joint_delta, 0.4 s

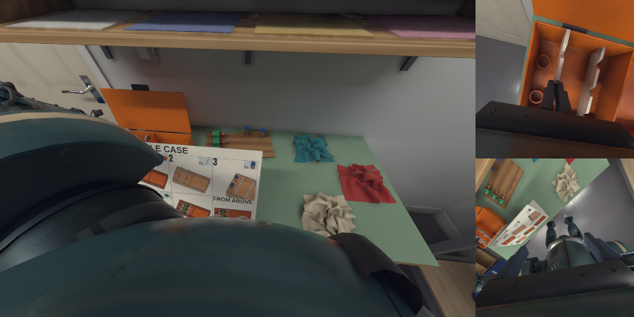R joints 159 4 -106 71 -23 106 -113, 287 24 620, 0 0 -100, 0 -100 0, 110. L joints 64 94 -122 49 157 -37 -48, 203 796 64, 30 16 -94, 48 -87 0, 6. Torso joints 487. Base. Head 35 50. Camera 92 44 591, 53 37 -77, 57 -82 0

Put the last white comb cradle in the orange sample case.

L497492488494523504487494 B500500500 E499500
